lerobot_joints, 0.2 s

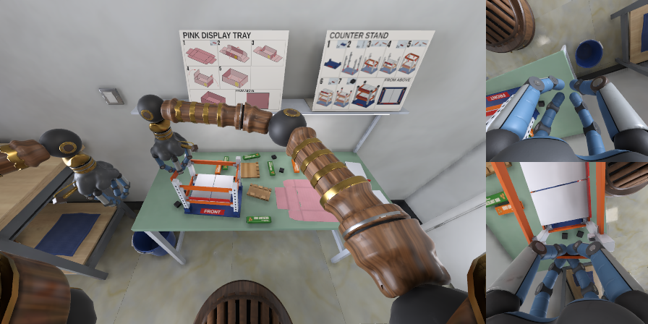R joints -9 89 -86 78 87 -94 -33, 588 282 236, 1 0 -100, -50 87 -1, 7, tips 0 -13 177, 13 -1 177, -1 13 178, -14 1 177. L joints 93 98 -98 124 91 -79 -34, 474 520 187, 0 0 -100, -42 91 1, 22, tips 0 21 179, 21 0 178, 0 -20 179, -21 0 179. Torso joints 320. Base. Head 0 46. Camera 117 5 765, 69 0 -72, 0 -100 0
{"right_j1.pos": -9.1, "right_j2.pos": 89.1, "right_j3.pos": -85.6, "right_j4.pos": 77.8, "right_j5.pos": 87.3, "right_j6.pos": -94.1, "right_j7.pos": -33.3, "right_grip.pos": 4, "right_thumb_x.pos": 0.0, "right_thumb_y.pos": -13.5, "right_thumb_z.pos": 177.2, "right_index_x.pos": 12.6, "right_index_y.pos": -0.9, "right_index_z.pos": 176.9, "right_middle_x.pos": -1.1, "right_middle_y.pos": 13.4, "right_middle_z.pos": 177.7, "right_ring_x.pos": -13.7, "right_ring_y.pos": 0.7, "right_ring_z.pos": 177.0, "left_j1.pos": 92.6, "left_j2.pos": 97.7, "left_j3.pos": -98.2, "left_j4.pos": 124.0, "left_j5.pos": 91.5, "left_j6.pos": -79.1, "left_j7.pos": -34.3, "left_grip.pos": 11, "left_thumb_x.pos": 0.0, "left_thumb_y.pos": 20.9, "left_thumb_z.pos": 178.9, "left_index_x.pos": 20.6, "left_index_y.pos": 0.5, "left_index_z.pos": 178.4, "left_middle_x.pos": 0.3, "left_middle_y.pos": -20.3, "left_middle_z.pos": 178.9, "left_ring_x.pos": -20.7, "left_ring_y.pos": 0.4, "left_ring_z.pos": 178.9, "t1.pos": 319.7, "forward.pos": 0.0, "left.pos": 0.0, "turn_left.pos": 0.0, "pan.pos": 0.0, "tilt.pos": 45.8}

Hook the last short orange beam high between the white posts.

{"right_j1.pos": -8.3, "right_j2.pos": 88.9, "right_j3.pos": -85.5, "right_j4.pos": 78.7, "right_j5.pos": 87.1, "right_j6.pos": -94.2, "right_j7.pos": -38.7, "right_grip.pos": 0, "right_thumb_x.pos": -1.0, "right_thumb_y.pos": -2.7, "right_thumb_z.pos": 170.5, "right_index_x.pos": -0.4, "right_index_y.pos": 9.0, "right_index_z.pos": 168.9, "right_middle_x.pos": 6.8, "right_middle_y.pos": -1.6, "right_middle_z.pos": 168.6, "right_ring_x.pos": -0.8, "right_ring_y.pos": -9.3, "right_ring_z.pos": 168.6, "left_j1.pos": 92.6, "left_j2.pos": 97.7, "left_j3.pos": -98.2, "left_j4.pos": 124.0, "left_j5.pos": 91.5, "left_j6.pos": -79.1, "left_j7.pos": -34.3, "left_grip.pos": 11, "left_thumb_x.pos": 0.0, "left_thumb_y.pos": 21.0, "left_thumb_z.pos": 178.3, "left_index_x.pos": 21.3, "left_index_y.pos": 0.3, "left_index_z.pos": 178.5, "left_middle_x.pos": 0.3, "left_middle_y.pos": -20.9, "left_middle_z.pos": 178.7, "left_ring_x.pos": -21.0, "left_ring_y.pos": 0.4, "left_ring_z.pos": 178.8, "t1.pos": 319.7, "forward.pos": -0.1, "left.pos": 0.0, "turn_left.pos": 0.0, "pan.pos": 0.0, "tilt.pos": 45.8}
